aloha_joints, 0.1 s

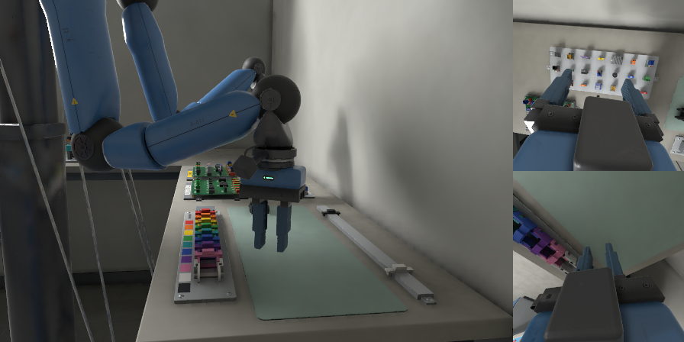R joints 17 1 110 0 -112 -86, 419 -321 60, 0 0 -100, 93 -36 0, 27. L joints 23 8 122 0 -105 -23, 492 391 182, 39 16 -91, 3 -99 -16, 94. Torso joints 761. Base. Camera 368 -916 278, 4 98 -17, 100 -4 2
[0.402, 0.138, 2.130, 0.000, -1.834, -0.402, 1.00, 0.299, 0.024, 1.922, -0.004, -1.949, -1.505, 0.28, 0.761, 0.000, 0.000, 0.000]

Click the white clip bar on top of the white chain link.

[0.403, 0.137, 2.131, 0.001, -1.834, -0.403, 1.00, 0.254, 0.172, 1.742, 0.001, -1.911, -1.118, 0.28, 0.761, 0.000, 0.000, 0.000]
